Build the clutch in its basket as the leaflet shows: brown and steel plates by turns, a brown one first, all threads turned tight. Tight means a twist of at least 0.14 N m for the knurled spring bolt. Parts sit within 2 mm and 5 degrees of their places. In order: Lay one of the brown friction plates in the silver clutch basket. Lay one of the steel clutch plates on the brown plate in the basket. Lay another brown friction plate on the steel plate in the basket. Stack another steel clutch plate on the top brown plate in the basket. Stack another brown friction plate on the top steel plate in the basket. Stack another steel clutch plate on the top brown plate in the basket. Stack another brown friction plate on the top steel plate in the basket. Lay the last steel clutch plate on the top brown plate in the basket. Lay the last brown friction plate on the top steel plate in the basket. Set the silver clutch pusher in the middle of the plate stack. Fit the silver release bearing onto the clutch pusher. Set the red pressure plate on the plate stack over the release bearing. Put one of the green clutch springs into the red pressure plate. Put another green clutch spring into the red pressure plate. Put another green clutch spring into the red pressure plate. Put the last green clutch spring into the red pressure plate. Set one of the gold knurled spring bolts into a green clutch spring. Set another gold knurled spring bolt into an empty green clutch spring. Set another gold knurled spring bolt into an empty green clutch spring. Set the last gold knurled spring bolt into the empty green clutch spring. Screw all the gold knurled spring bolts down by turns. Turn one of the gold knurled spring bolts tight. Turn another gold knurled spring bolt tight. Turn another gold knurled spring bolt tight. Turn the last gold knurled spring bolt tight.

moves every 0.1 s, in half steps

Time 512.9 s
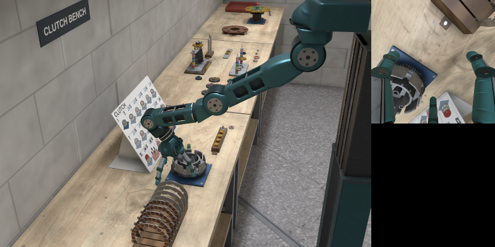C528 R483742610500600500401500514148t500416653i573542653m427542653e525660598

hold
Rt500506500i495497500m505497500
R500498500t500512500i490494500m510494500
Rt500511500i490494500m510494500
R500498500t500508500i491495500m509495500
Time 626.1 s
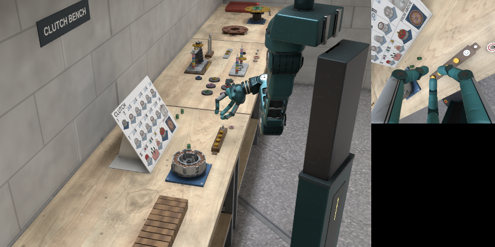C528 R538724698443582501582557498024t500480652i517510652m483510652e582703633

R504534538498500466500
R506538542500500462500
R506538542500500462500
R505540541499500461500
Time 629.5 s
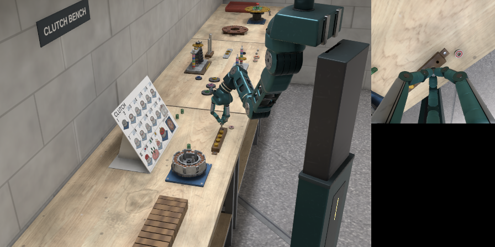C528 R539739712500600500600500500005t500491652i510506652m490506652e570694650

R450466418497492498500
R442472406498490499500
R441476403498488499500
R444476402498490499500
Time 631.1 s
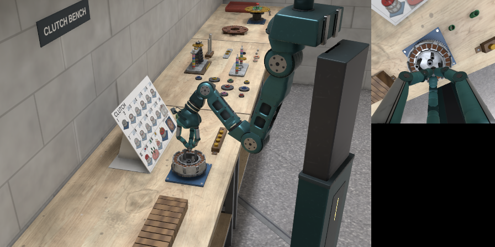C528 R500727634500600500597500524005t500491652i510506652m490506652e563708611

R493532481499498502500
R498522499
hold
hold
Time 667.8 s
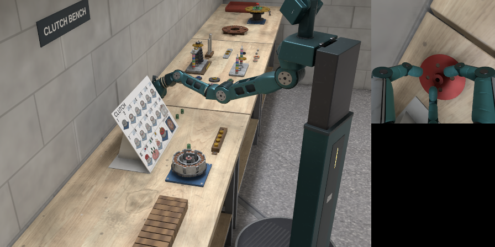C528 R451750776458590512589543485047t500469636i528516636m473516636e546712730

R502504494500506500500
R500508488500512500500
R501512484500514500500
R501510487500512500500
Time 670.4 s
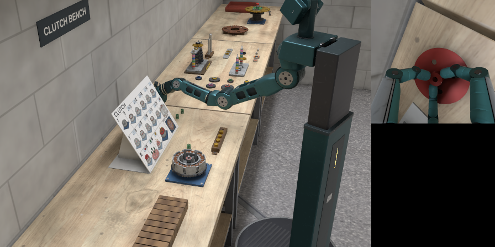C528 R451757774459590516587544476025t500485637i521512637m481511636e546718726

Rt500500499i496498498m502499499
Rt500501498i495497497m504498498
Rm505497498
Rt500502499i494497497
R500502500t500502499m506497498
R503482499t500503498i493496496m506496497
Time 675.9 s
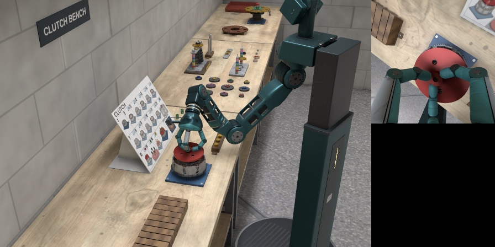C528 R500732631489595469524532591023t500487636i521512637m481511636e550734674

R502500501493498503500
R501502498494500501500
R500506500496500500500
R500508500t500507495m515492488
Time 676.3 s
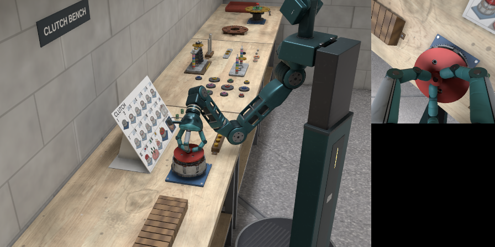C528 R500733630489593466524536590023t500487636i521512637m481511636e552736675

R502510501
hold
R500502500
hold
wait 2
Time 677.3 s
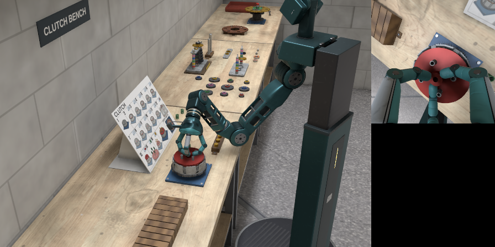C528 R500738630489593466524536590023t500487636i521512637m481511636e554738675

R500512500
hold
hold
hold
Rt500503498i492496496m508496495
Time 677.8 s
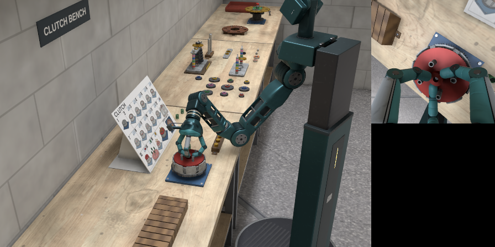C528 R500739630489593466524536590023t500487635i521512637m481511636e555739676

Rt500500501i499500500m501500500
R500496500t500499500i501500500m499500500
R500492500t500498500i502501500m498501500
R500480500t500497500i502501500m497501500
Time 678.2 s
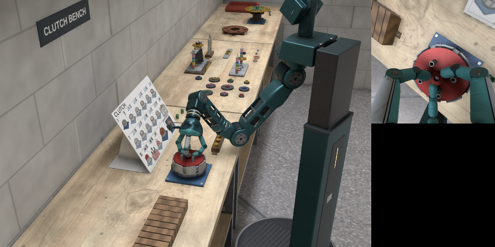C528 R500738630489593466524536590026t500485635i522513637m480512636e555739676

R500468500t500497500i503502500m497502500
R500462500t500490500i505503499m496502500
R500464500i503502499m498501500
R500476500t500493501i500500499
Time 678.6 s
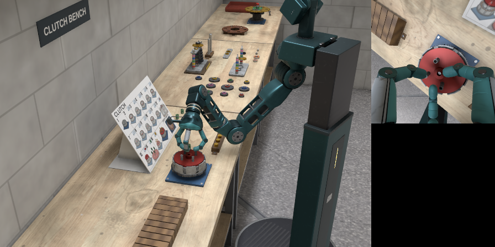C528 R500731630489593466524536590037t500477636i526515637m477513636e551735675

Ri497499500
Ri497498500
hold
Rt500499500
Rt500493506i505503506m495503506
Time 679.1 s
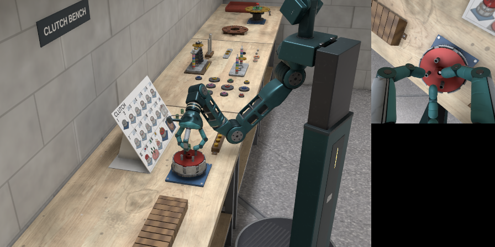C528 R500730630489593466524536590037t500474637i523513636m477513636e550734675

Rt500481513i521512515m479512515
Rt500460516i534519516m467519516
Rt500456510i538522509m462522509
Rt500466502i526515502
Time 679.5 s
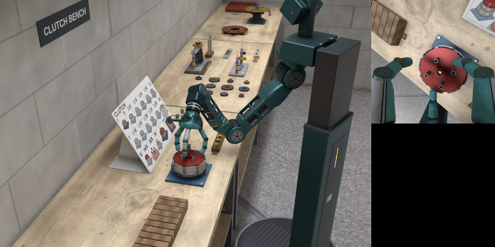C528 R500730630489593466524536590113t500435655i556532654m444532654e550735675

Rt500481498i517510498m483510498
hold
hold
hold
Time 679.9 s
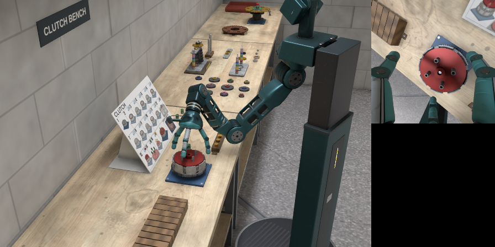C528 R500730630489593466524536590148t500416653i572542652m428542653e550735675

R502498501t500503500i498499500m501499500
R501496503t500513500i493496500m506496500
Ri489494500m510494500
Rt500509500i490494500m510494500
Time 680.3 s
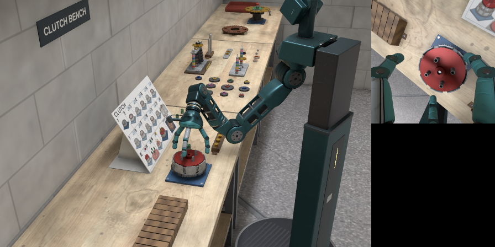C528 R500730631489593466524536590134t500427653i565538653m434538653e550734675

Rt500506500i490494500m509495500
Rt500505500i490494500m510494500
Rt500505500i490494500m510494500
R500494500t500506500i490494500m510494500e500494500
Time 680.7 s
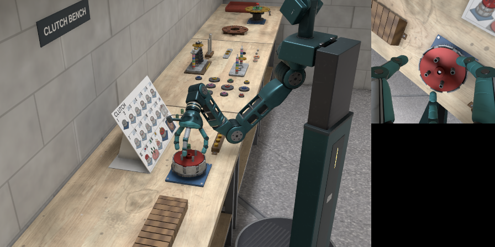C528 R500730631489593466524536590109t500434653i553530653m447531653e550734675

R500482500t500507500i490494500m510494500e500484500
R500468500t500508500i490494500m510494500e500468500
R501456498t500508500i490494500m510494500e500458500
R500444500t500509500i490494500m510494500e496450500
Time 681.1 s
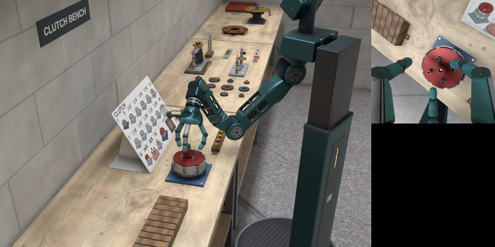C528 R500725631489593466524536590088t500442653i542524653m457525653e550728675

R500448500t500509500i490494500m511494500e496452500
R500454500t500509500i489494500m511494500e500456500
R500458500t500512500i489494500m511494500e502456501
R500454500t500512500i495497500m505497500e500454500
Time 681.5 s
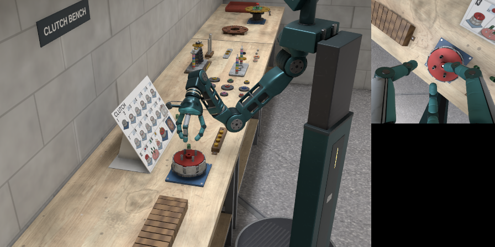C528 R500715630489593466524536590060t500454653i530517653m470517653e549719674

R502454501t500513500i495497500m505497500e500456500
R502458501t500513500m504498500e502458501
R500458500t500504498i494496498m507496498e502458501
R500458500t500508497i488493495m513493495e502458501
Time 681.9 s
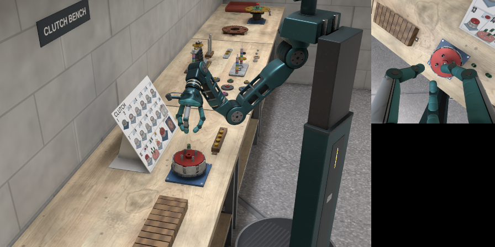C528 R500704631489593466524536590038t500471653i522513652m477513652e549710675

R500458500t500503500i501500500m499500500e500458500
R500464500e504462500
R500476500e506472502
Rm498501501
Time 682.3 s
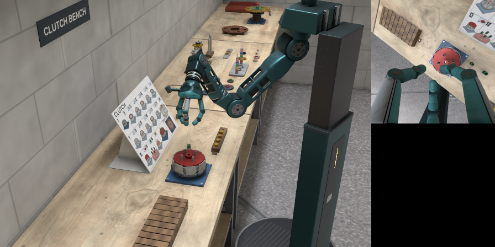C528 R500697631489593466524536590035t500474652i522513652m478513652e550702675

hold
hold
hold
hold
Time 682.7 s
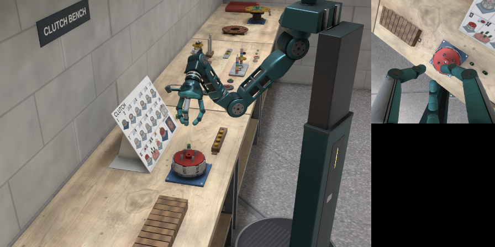C528 R500697631489593466524536590036t500474653i523513652m477513653e550702675

R499508523501504498500
R499518549502510497500
R498528577502518494500
R498532596503522492500
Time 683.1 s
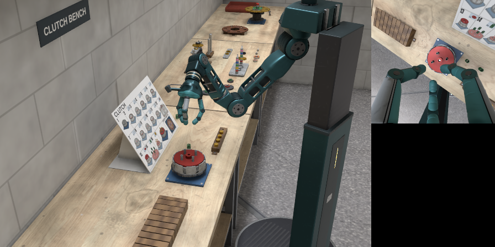C528 R500701639489594468531534589036t500474653i523513652m477513653e552704679

R496536607505524492500
R496536609507524493500
R494536610507524493500
R494532610509524494500
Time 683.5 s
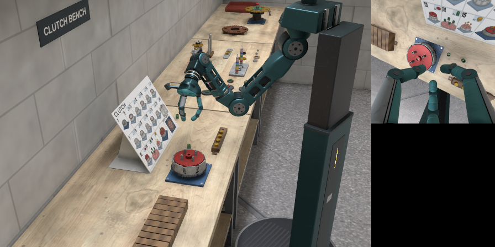C528 R498708661489596473547529583036t500474653i523513652m477513653e556708690

R496532609509524494500
R496532609509526494500
R496532609507526493500
R498532610507524493500
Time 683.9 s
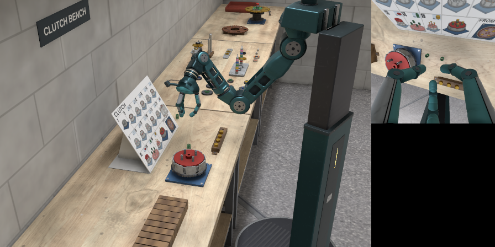C528 R497715684489597480562523575036t500474653i523513652m477513653e560710699

R501532610506524494500
R501534610508526495500
R501534610507526493500
R501534610507526493500
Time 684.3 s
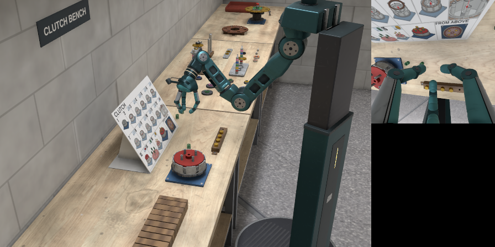C528 R497722707491599486576516563036t500474653i523513652m477513653e563710707

R499534609506524494500
R497536608506524494500
R496538607507526493500
R491542606507526493500
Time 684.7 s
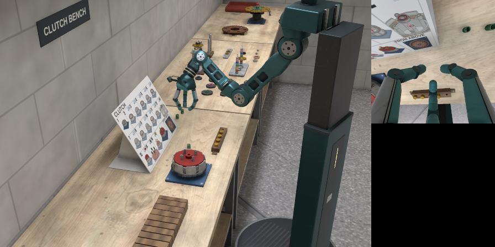C528 R497729729494599491586510549036t500474653i523513652m477513653e564708714

R483546603506526494500
R475550598506526494500
R463552588507524493500
R454552575509522494500
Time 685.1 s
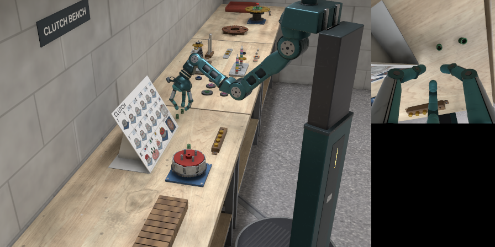C528 R492739750498600495594504533036t500474653i523513652m477513653e561703722

R455542555509518497500
R467530533508512498500
R481514514
hold
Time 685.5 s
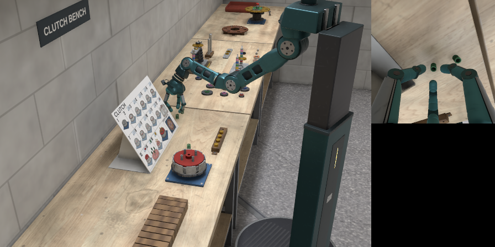C528 R486746758500600499597500525036t500474653i523513652m477513653e556697725

R498500499502500501500
hold
hold
hold
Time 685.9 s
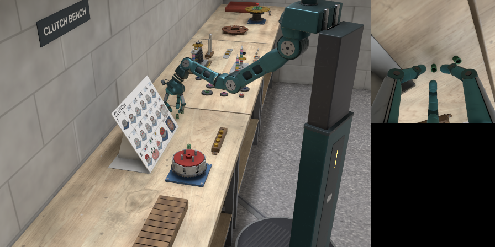C528 R485746758500600500597500525036t500474653i523513652m477513653e556697725

hold
R504514498t500505500i496498500m505497500
R508528495
R508534495t500505500i496498500m505497500
R504528498t500505500i496498500m505497500
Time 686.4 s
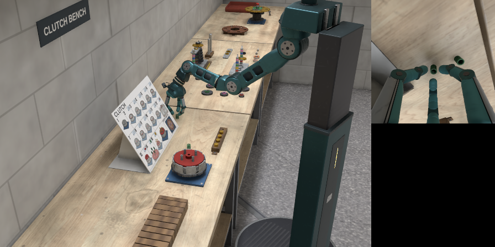C528 R486751757500600500597500525027t500479653i520511652m482510653e557699724

R501522498t500505500i496498500m505497500
R501518498t500505500i496498500m505497500
R500510500t500505500i496498500m505497500
Rt500505500i496498500m505497500
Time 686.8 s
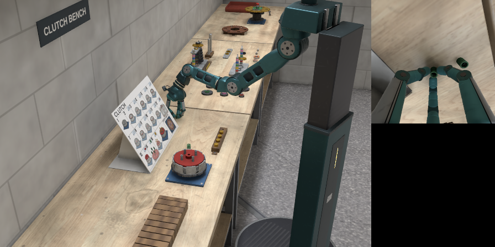C528 R487754757500600500597500525016t500484653i516509652m487508653e558699724

R500500500t500501500i499499500m502499499
Rt500503498i495497497m506497496
Rt500507496i490494495m510495494
Rt500509495i489493493m511494493
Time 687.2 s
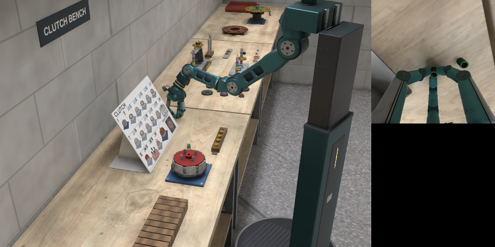C528 R487754757500600500597500525013t500486652i515508652m489506652e558699724

Ri489494494
Rm510494494
hold
R500500500
R500496500
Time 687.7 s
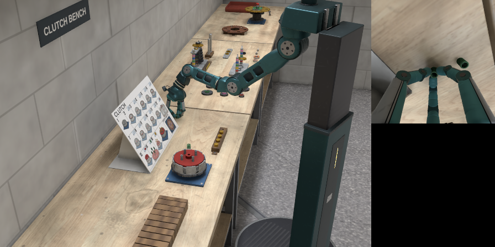C528 R487754757500600500597500525012t500487652i514508652m489506652e558699724

R501480498
R505460492499498502500
R522450466496492502500
R536452437493484500500
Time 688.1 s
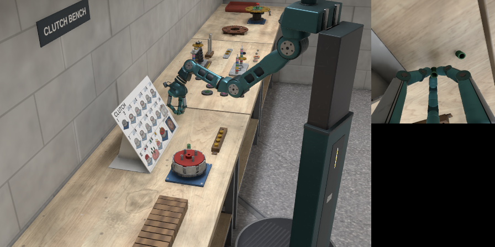C528 R489747753499600498596502528012t500487652i514508652m489506652e559701722

R539460413493480500500
R534468403494478501500
R528474394494476501500
R520478391496476500500
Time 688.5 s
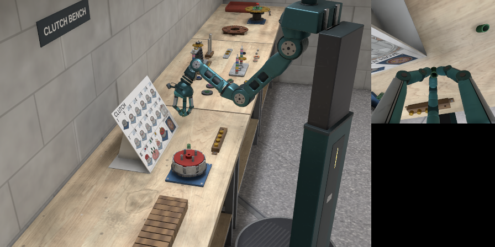C528 R496740733498600495590504543012t500487652i514508652m489506652e565709714

R511480391497478498500
R506480390498480499500
R502480390497480501500t500507497i489493494m510495495
R499482390497480501500
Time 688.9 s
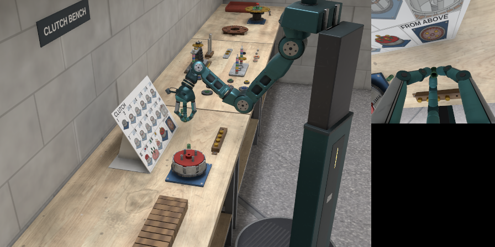C528 R497736710499600494583505556012t500487652i514508652m489506652e566713705

R496482391498480499500
R496482391500480500500
R494480391500480500500
R494480391500480500500
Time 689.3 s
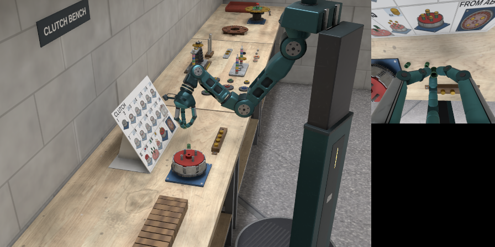C528 R496732688500600494574504567012t500487652i514508652m489506652e564713696

R492478390500482500500
R494480391502482501500i489493494m510496495
R494478391502482501500
R496478391502482501500
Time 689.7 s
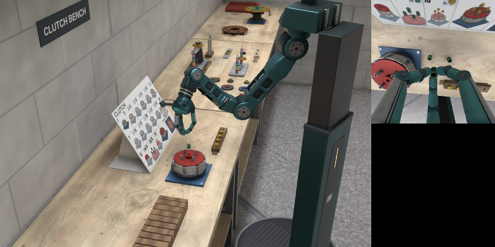C528 R495728668500600496566503575012t500487652i514508652m489506652e560711686

R499476390502482501500i489493494m510496495
R500476393504480500500i489493494m510496495
R502478401504482500500i489493494m510496495
R504486417504484500500i489493494m510496495
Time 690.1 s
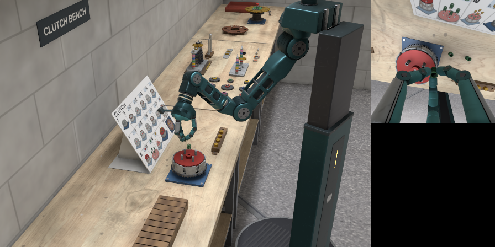C528 R496723644500600499555501584012t500487652i514508652m489506652e556707674

R503506447502490501500m510496495
R502522478m510496495
R500520496500498500500m510496495
R501508503m510496495
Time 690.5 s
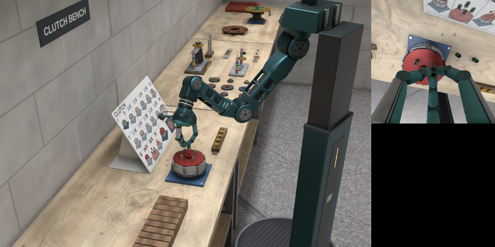C528 R496726640500600500551500586012t500487652i514508652m489506652e557707671

Ri489493493m510496495
Ri489493493m510496495
Ri489493494m510496495
R500500500m510496495
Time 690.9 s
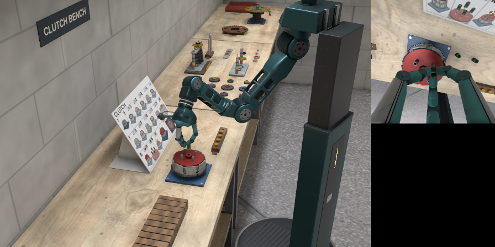C528 R496726640500600500551500586012t500486652i514508652m489506652e557707671

Rm510496495
Ri489493494m510496495
Ri489493494m510496495
Ri489493494m510496495
Ri489493494m510496495
R501506498i489493494m510496495
R502514497i489493494m510496495
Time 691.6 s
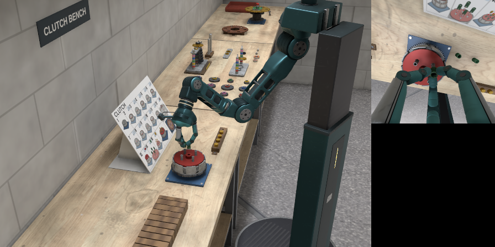C528 R496727640500600500551500586012t500486652i514508652m489506652e557707671

R502518497i489493494m510496495
R501516498i489493494m510496495
Rt501508496i489493494m510496495
Ri489493494m510497495
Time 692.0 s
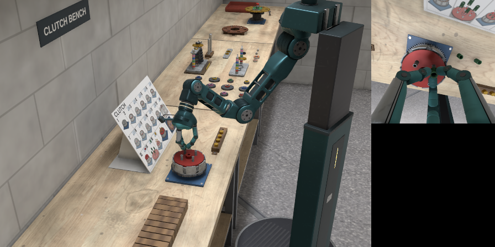C528 R496729639500600500551500586012t500487652i514508652m489506652e558708671

Ri489493494m509497496
Ri489493494m509497496
Ri489493494m509497496
Ri489493494m509497496
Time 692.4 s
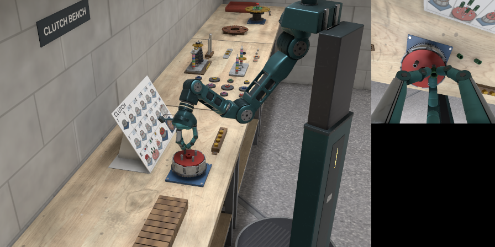C528 R496729639500600500551500586012t500487652i514508652m489506652e558708671

Ri489493494m509497496
Ri489493494m509497496
Ri489493494m509497496
R502498501i489493494m509497496
R502494501i489493494m509497496
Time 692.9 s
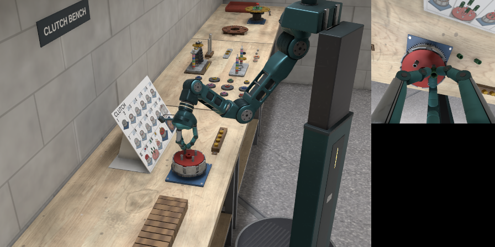C528 R496729639500600500551500586012t500487652i514508652m489506652e558708671

R502494501t501508496i489493494m510497495
Ri489493494m510497495
R502504501i489493494m510497495
R500510500i489493494m510497495
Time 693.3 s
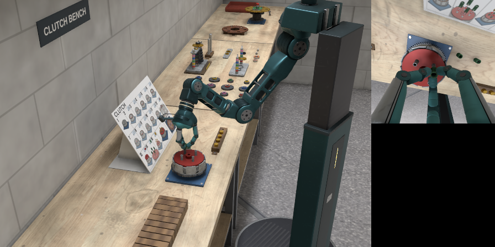C528 R496729639500600500551500586012t500487652i514508652m489506652e558708671

R500510500i489493494m510497495
Ri489493494m510497495
Ri489493494m510497495
Ri489493494m510497495
Ri489493494m510497495
Ri489493494m510497495
Ri489493494m510497495
Ri489493494m510497495
R500502500i489493494m510497495
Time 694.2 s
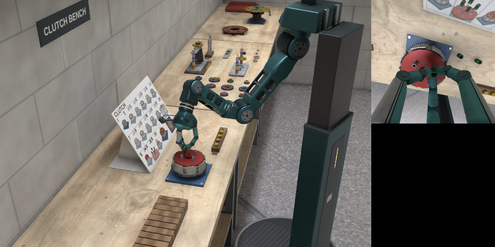C528 R496730639500600500551500586012t500487652i514508652m489506652e558708671

R500510500i489493494m510497495
R502518501i489493494m510497495
R502520501i489493494m510497495
R500516500i489493494m510497495
